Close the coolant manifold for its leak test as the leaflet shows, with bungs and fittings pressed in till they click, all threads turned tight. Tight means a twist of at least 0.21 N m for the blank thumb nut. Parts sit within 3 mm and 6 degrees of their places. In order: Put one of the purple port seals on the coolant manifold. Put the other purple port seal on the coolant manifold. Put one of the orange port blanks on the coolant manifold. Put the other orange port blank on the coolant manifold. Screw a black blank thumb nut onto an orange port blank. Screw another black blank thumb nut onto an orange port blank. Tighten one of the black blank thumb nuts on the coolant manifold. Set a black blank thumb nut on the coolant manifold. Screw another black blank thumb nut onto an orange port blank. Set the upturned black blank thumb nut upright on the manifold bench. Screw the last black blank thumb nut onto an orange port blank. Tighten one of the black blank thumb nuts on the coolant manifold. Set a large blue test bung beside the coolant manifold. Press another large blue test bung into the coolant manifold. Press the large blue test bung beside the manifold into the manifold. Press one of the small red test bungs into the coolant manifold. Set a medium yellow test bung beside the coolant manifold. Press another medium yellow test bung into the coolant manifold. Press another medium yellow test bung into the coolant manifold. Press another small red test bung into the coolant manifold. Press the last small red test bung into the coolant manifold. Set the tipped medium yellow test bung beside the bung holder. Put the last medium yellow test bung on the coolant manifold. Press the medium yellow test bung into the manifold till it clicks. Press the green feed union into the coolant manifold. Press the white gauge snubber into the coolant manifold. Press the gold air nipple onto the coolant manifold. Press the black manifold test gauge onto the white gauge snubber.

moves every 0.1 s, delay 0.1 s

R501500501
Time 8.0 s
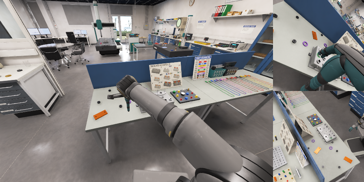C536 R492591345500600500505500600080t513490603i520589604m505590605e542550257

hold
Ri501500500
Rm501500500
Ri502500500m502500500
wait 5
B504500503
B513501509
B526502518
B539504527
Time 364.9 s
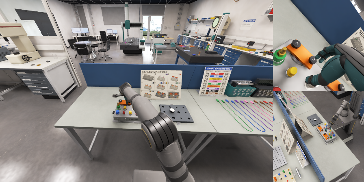C536 R488621384500600501506499600051t513507605i520571605m505571605e519563287

R591503499
R591507500
R590513499
R589517500
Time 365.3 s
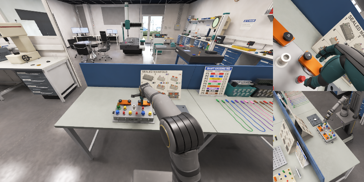C536 R517622384500600500505500600056t513504605i520573605m505574605e531557283

R588522500
R588525500500500500500
R587527500
R586528499
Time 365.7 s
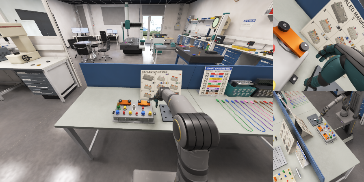C536 R545629384500600500505500600056t513504605i520573605m505574605e540556284

R582529499
R575528499
R561524500
R546518500
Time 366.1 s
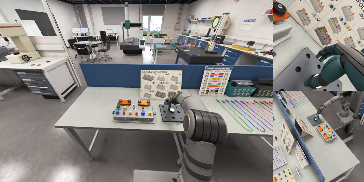C536 R570638384500600500505500600056t513504605i520573605m505574605e551559288

R527511500
hold
hold
R501500500
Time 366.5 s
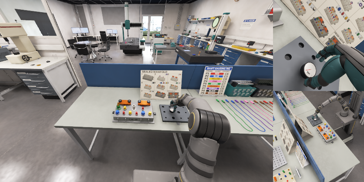C536 R579641384500600500505500600056t513504605i520573605m505574605e557562291

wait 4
R499500500
hold
hold
hold
R500507500t500502500i500496501m500497500
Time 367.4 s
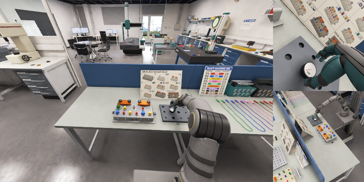C536 R579642384500600500505500600056t513504605i520573605m505574605e557562291

R500514500t500504500i500493501m500495500
R500518500t500504500m500495500e501506506
R500517500t500504500i500495500m500495500e501505506
R500512500t500504500i500494500m500495500
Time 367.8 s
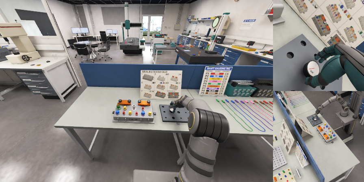C536 R579645384500600500505500600048t513508605i520567606m505569605e557562292

R500507500t500504500i500494500m500495500
R501503500t500504500i500494500m500495500
R501501500t500504500i500499500m500495500
Rt500504500m500495500
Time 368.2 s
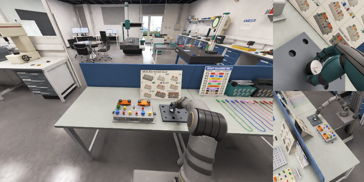C536 R579648384500600500505500600037t513512605i521561606m505563605e557563293

Rt500505500m501500500
Rt500509499i499492499m500496499
Rt501519496i498487497m500491497
R500500500500499500500t502526492i498483495m499486495
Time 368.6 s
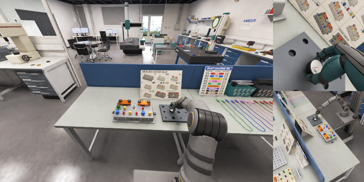C536 R579648384500600500505500600033t513515605i520560606m505561605e557563293

hold
R500498500t501518496i499489497m500491497
R500495500t501517496
R501491500
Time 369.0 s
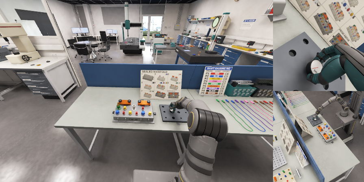C536 R579648384500600500504500600032t513515604i521560605m505561605e558563293

R501487500t501518496
R499483500
R496479500
R483475500
